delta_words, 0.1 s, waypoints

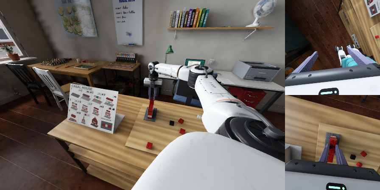R 79 444 631, 1 100 0, 98 -1 -22, 25. L -386 104 -96, 0 100 0, 65 0 76, 128. Base. Head -49 33. Camera 597, 0 55 84, 100 0 0

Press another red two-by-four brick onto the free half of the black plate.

R down 7 cw 1 close 25 L right 0 B500500500 E501500
